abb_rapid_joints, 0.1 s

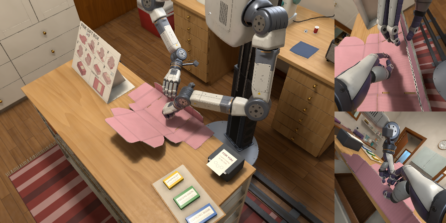R joints 40 47 -118 104 -81 -47 128, 334 -71 911, 40 42 -81, 55 60 58, 26, tips 18 25 124, 21 65 125, 4 66 125, -13 64 122, -28 66 109. L joints 13 22 -55 95 25 -56 -3, 384 21 856, -8 12 -99, -57 81 14, 0, tips 32 -78 95, 28 -120 117, 5 -40 64, -10 -38 59, -22 -37 55. Torso joints 921. Base. Camera 814 915 2092, -26 -59 -77, -88 48 -7
T_ROB_R: MoveAbsJ [40.2,46.7,-118.2,104.5,-80.8,-46.6,128.2], vmax, fine, tool0;
T_ROB_R: g_MoveTo 25.6;
T_ROB_R: Set_thumb [18.2,24.5,124.2];
T_ROB_R: Set_index [20.7,64.7,124.7];
T_ROB_R: Set_middle [4.4,65.6,125.1];
T_ROB_R: Set_ring [-12.6,63.7,121.6];
T_ROB_R: Set_little [-28.0,65.7,109.3];
T_ROB_L: MoveAbsJ [13.0,22.1,-54.8,94.9,24.7,-55.9,-2.8], vmax, fine, tool0;
T_ROB_L: g_MoveTo 0.0;
T_ROB_L: Set_thumb [32.3,-77.9,94.9];
T_ROB_L: Set_index [28.4,-119.8,117.0];
T_ROB_L: Set_middle [5.5,-40.4,63.7];
T_ROB_L: Set_ring [-10.0,-37.7,58.8];
T_ROB_L: Set_little [-22.1,-37.4,54.8];
Set_torso [920.9];
Set_base [0.0,0.0,0.0];

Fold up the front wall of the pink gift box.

T_ROB_R: MoveAbsJ [42.2,44.7,-116.4,103.2,-71.6,-42.1,123.9], vmax, fine, tool0;
T_ROB_R: g_MoveTo 0.0;
T_ROB_R: Set_thumb [18.2,52.5,115.2];
T_ROB_R: Set_index [20.7,53.7,121.7];
T_ROB_R: Set_middle [4.4,60.6,123.1];
T_ROB_R: Set_ring [-12.6,62.6,121.6];
T_ROB_R: Set_little [-27.9,64.5,109.3];
T_ROB_L: MoveAbsJ [13.7,21.2,-55.5,93.2,24.3,-58.0,-2.8], vmax, fine, tool0;
T_ROB_L: Set_thumb [32.3,-78.0,94.8];
T_ROB_L: Set_index [29.5,-108.3,121.9];
T_ROB_L: Set_middle [5.5,-40.4,63.6];
T_ROB_L: Set_ring [-10.0,-37.8,58.6];
T_ROB_L: Set_little [-22.1,-36.8,55.4];
Set_base [0.1,-0.1,0.0];
